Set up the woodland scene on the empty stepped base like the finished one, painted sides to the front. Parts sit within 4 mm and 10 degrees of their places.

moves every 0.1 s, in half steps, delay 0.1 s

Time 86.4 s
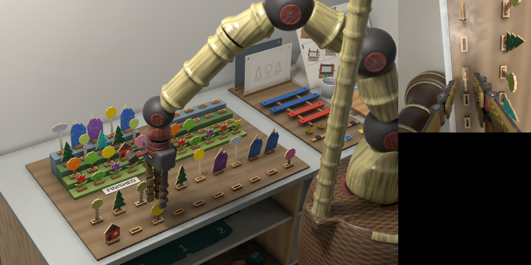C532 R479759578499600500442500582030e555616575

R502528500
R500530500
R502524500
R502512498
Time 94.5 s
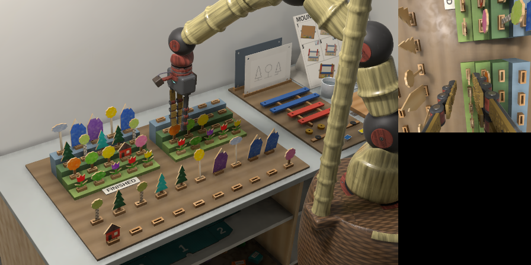C532 R491746655500600500446499584030e565615611

R455502403500498500500
R458502401
R458502401
R460502401
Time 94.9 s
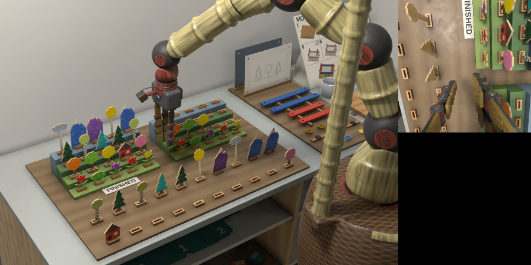C532 R481747633500600501445499583030e560616601

R460504401
R460504401
R460506401500498502500
R462506400
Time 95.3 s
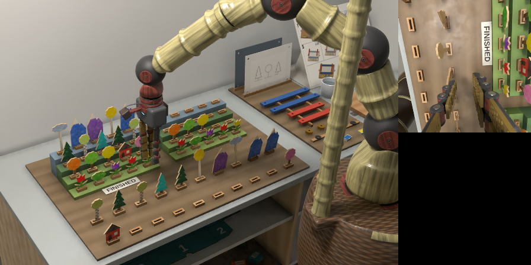C532 R471749612500600501445499583030e554617591

R462508400
R462508400498498500500
R464510400
R464512400
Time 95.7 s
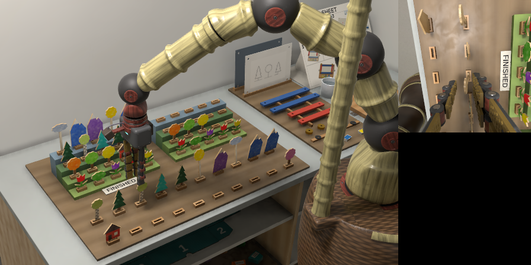C532 R462751590501600501444500583030e548621581

R464512400
R466514403
R471518408500498502500
R477522424
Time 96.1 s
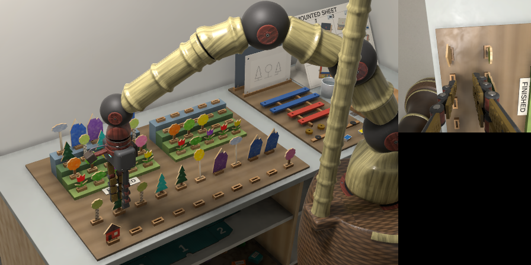C532 R454755569501600501443500582030e542627571

R482520441
R489516463
R496512483
R501504494
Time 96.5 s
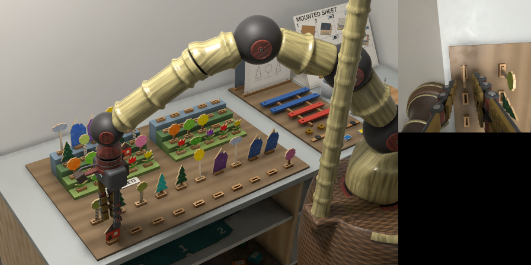C532 R450760558500600501443499582030e538632564

hold
R502496498
hold
R502500498
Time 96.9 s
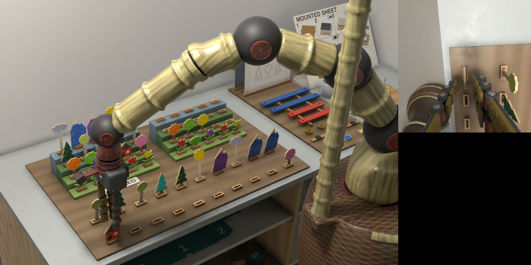C532 R450761558500600500443500582030e538633564

R502506498
R502516498
R502528500
R502534500
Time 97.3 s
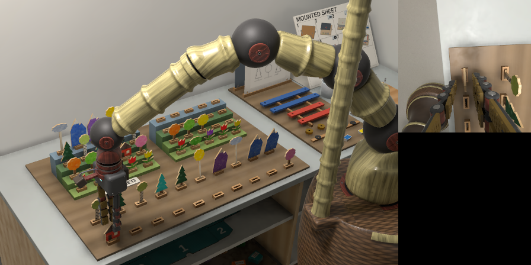C532 R449764557500600500443500582030e537635564

R502528498
R502516498
hold
R504498499
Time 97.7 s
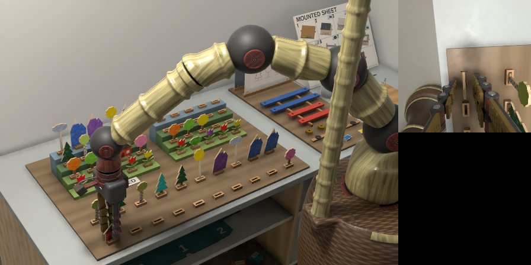C532 R449770558500600500443500582030e535638564

R504496499500500500470
hold
hold
hold
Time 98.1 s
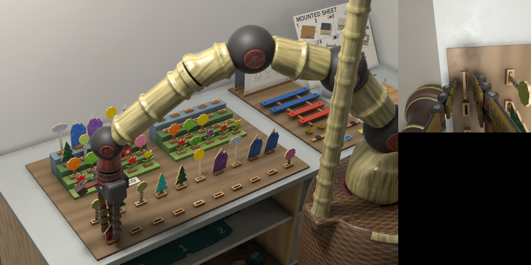C532 R449770558500600500443500582027e535638564

hold
hold
hold
hold
